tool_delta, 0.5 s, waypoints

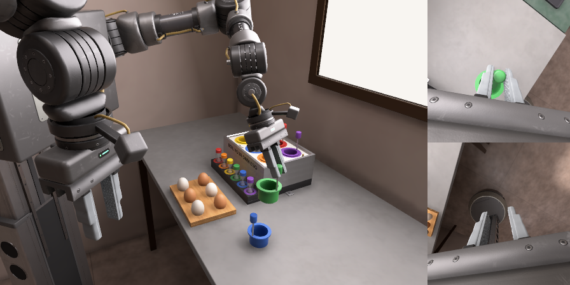R -154 273 336, 0 100 0, -39 0 -92, 33. L 157 406 680, 32 90 -30, -68 0 -73, 19. Base. Camera 1459, -1 43 90, 100 2 0

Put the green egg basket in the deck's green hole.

R500500500500500500500 L418333410530499441495 B500500500
